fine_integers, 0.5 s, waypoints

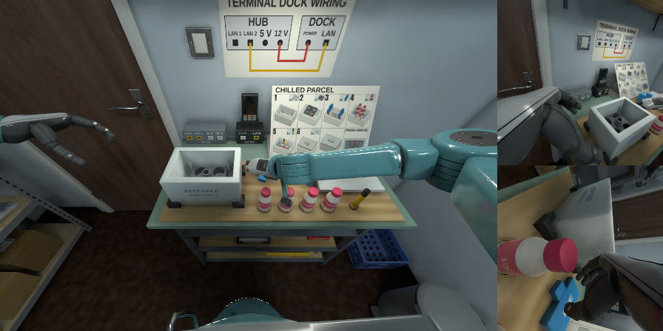R 532 -76 72, 53 -24 -81, 42 91 0, 46, tips 15 17 124, 21 78 125, 4 77 125. L 476 359 256, -14 -69 -71, -98 19 0, 82, tips 16 2 125, 21 -95 125, 4 -95 125. Base. Head -3 47. Camera 144 -4 524, 68 -4 -73, -5 -100 0
53250,-7572,7226,5385,24663,-1715,4577,1468,1664,12388,2115,7763,12494,422,7721,12490,47645,35880,25587,15643,-18945,6463,8194,1559,187,12453,2079,-9488,12506,442,-9525,12550,0,0,0,-519,8196

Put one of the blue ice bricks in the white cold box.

53259,-7638,3011,5279,24683,-1677,4589,1480,1641,12389,2112,7768,12491,425,7726,12486,47634,35886,25608,15641,-18950,6454,8190,1566,179,12455,2076,-9493,12503,446,-9558,12550,-23,7,1,-531,8198
